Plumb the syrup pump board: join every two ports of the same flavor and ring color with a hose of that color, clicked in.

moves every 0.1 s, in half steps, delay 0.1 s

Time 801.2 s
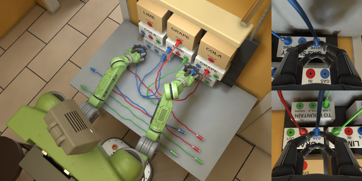C568 R543834405550556567420500560011t519487647i518514646m482506644r482496643e481838304 L474865457550556566420500560011t519513646i518485646m482495643r482505643e400849354

Rt500520491i500470484m500480489r500519489
Rm500481489r500518489
Rt500519491i500471484 L501496498
Ri500471485m500482490r500518490
hold
Li501532483m500521488r500478487
hold
R502502501499500502500 L501504503
R506512507 L506512507500502500500
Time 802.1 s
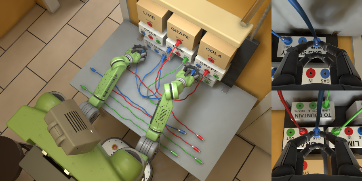C568 R543834405550556566420500560011t519486647i518514646m482506644r482496643e481838305 L475865457550556566420500560011t519513646i518485646m482495643r482505644e400848354

R509518510497500501500 L508518512i501532483
R512518512497500503500 L511520515499502502500i501532483
R512514512497500503500 L511516515i501532483
R511510511497500501500 L510510513497502501500i501532483
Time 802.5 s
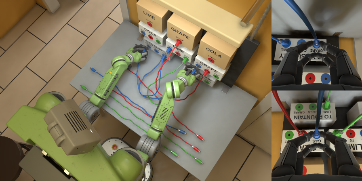C568 R546838408549558565420500560011t519486647i518514646m482506644r482496643e483837307 L477869460550557565421500561011t519513646i518485646m482495643r482505644e402849357

R507506509497500501500 L509504510i501532483
R506500507 L508500508i501532483
R508498508 L508498508i501532483
R508498508 L508498508i502532483
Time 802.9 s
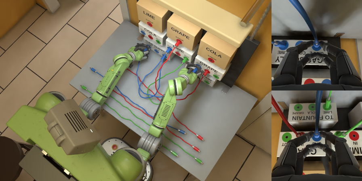C568 R548839410548559564420500560011t519486647i518514646m482506644r482496643e484836309 L479871462550558564421500561011t519513646i518485646m482495643r482505644e404848359

R509498510 L507496509i502532483
R508498512i501472485r500517490 L510496513t499478489i502535480m500524485r500475484
R509500510t499521490i501470483m500480488r500519488 L510496513t499474486i501540475m500529480r500470479
Rt499524487i501465478m500475484r500524484 L511496511t499470482i501544469m500534475r500465474
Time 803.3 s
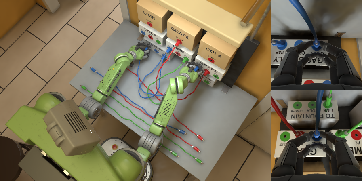C568 R549839412548559564420500560011t519487647i518514646m482506644r482496643e486835311 L480870464550558564421500561011t518512646i518485646m482495643r482504643e405847361

R507502505t499528484i501460474m500470480r500529480 Lt500466478i501548463m500538469r500462468
Rt500533480i501455467m500465474r500534474 Lt500463475i501551457m500541464r500458463
Rt500537476i500451460m500460468r500539467 Lt500460470i501554450m500544457r500455456
R506500507505502498500t500540471i500448453m500457461r500542461 L506498507506500496500i501555449m500545457r500455455
